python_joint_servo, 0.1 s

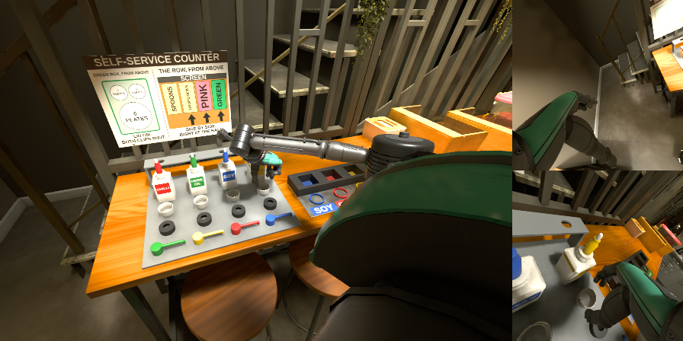R joints 48 68 -56 96 40 -98 109, 451 -485 67, 0 -1 -100, 6 -100 1, 53, tips 15 13 124, 24 81 126, 6 80 125, -10 40 66, -21 39 60. L joints 22 117 25 99 117 -93 19, 325 375 537, 0 0 -100, -100 0 0, 96, tips 15 12 123, 21 -106 124, 4 -106 125, -13 -107 122, -28 -104 102. Torso joints 400. Base. Head -45 36. Camera 67 -62 524, 57 -57 -59, -71 -71 1
right.servo_j([0.834, 1.192, -0.977, 1.670, 0.691, -1.712, 1.903])
right.gripper.move(0.053)
right.move_thumb(0.015, 0.013, 0.124)
right.move_index(0.024, 0.081, 0.126)
right.move_middle(0.006, 0.080, 0.125)
right.move_ring(-0.010, 0.040, 0.066)
right.move_little(-0.021, 0.039, 0.060)
left.servo_j([0.388, 2.047, 0.432, 1.735, 2.045, -1.616, 0.340])
left.gripper.move(0.096)
left.move_thumb(0.015, 0.012, 0.123)
left.move_index(0.021, -0.106, 0.124)
left.move_middle(0.004, -0.106, 0.125)
left.move_ring(-0.013, -0.107, 0.122)
left.move_little(-0.028, -0.104, 0.102)
torso.move(0.400)
base.move(0.000, 0.000, 0.000)
head.move(-0.785, 0.627)

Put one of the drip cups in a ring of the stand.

right.servo_j([0.828, 1.190, -0.979, 1.666, 0.688, -1.704, 1.906])
right.move_thumb(0.015, 0.012, 0.124)
right.move_ring(-0.010, 0.040, 0.065)
